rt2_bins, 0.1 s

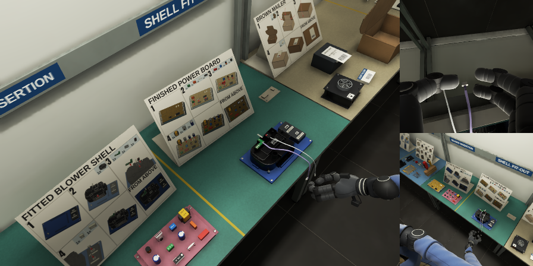R 400 -623 715, 77 -11 -63, 33 91 24, 24, tips 0 -23 158, 15 23 160, -15 23 160. Base. Camera 481 75 1804, 32 -54 -78, -90 -43 -7

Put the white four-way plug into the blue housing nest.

0 129 128 128 127 127 128 220 128 129 128 128 127 128 128 126 128 128 128 128
